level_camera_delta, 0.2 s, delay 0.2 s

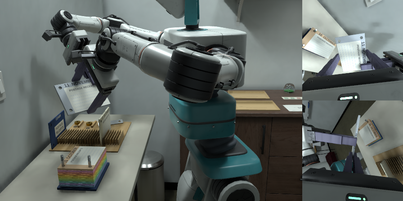R -193 233 991, 45 73 -51, -49 68 55, 5. L -215 255 931, -48 68 55, -45 -74 51, 104. Base. Camera 505, -1 29 96, 100 3 0

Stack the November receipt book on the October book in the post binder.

R500499501500500500521 L500501499500499500496 B500500500
